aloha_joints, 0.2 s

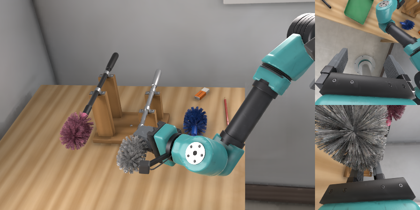R joints -18 77 67 -122 72 38, 888 4 918, 81 -56 -15, 17 -2 99, 24. L joints -22 5 126 -43 37 -129, 513 192 1144, 44 -5 -90, 1 -100 7, 94. Camera 730 769 1575, 12 -80 -59, -99 -7 -10
[-0.388, 0.095, 2.201, -0.746, 0.638, -2.245, 1.00, -0.322, 1.336, 1.165, -2.128, 1.253, 0.671, 0.26]

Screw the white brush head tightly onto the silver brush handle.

[-0.388, 0.095, 2.200, -0.746, 0.638, -2.245, 1.00, -0.337, 1.311, 1.166, -2.011, 1.183, 0.560, 0.26]
